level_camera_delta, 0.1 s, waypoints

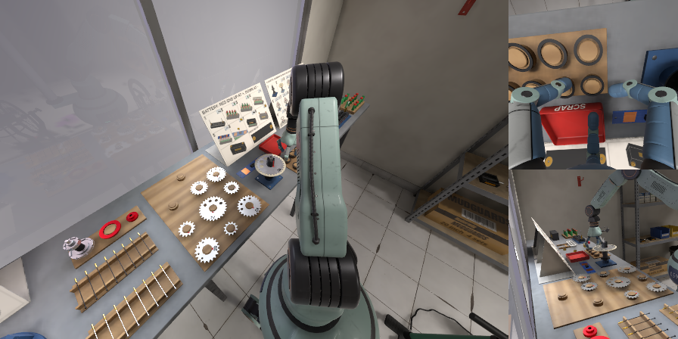R 171 621 659, -1 100 0, -98 -1 -22, 57, tips 0 -44 146, 29 16 135, -28 16 134. Base. Camera 673, 0 74 67, 100 0 0

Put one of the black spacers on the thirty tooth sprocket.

R500506500500500500491t500512488i498499498m501500498 B500500500
